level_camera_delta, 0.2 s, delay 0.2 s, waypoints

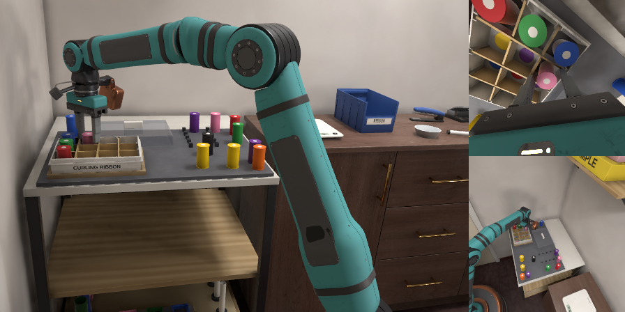R -388 406 1166, 0 100 0, -86 0 52, 50. Camera 481, 2 35 93, 100 -6 0

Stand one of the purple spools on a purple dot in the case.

R510470510500500500500
